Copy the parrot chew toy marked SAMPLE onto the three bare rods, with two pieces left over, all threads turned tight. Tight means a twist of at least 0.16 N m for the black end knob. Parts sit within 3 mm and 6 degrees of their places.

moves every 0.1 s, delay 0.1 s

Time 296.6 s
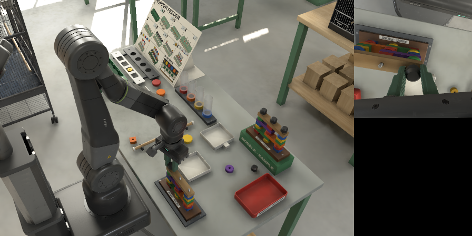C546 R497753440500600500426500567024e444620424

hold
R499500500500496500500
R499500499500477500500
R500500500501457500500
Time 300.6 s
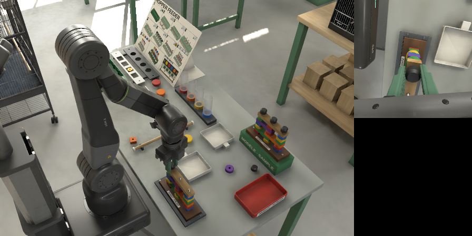C546 R497753440499600500571501570024e445620424

R500500500500553499500
R500499500500553500500
R500499500500553500500
R500500500500554500500
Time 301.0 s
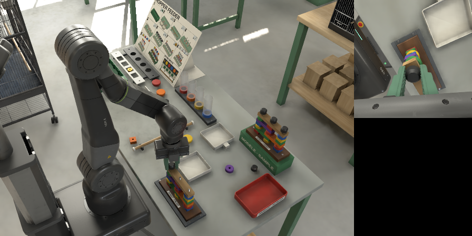C546 R497753440500600500600500498024e444620424

R499500500500554500500
R499500500500553500500
R499500500500553500500
R499500501500554501500
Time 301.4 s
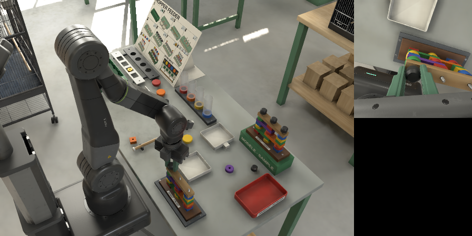C546 R497753440500600500567500426024e444620424

R499500501500554501500
R499500501500553500500
R499500501500553500500
R499500500500553501500
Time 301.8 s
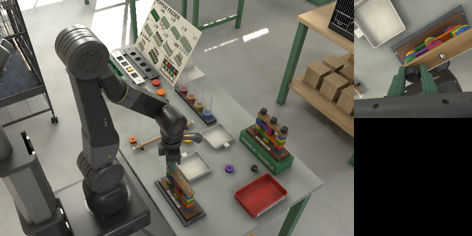C546 R497753440500600500501500400024e444620424

R499500500501553501500
R499500501501554500500
R499500501500554500500
R499500501500553501500
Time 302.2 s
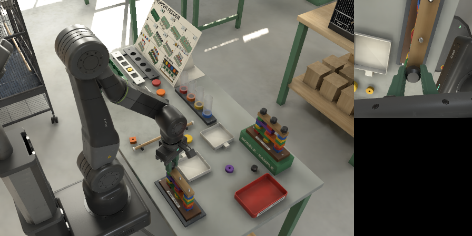C546 R497753440500600500421500439024e444620424

R499500501501553501500
R499500501501554500500
R499500502500554500500
R499500502500551500500
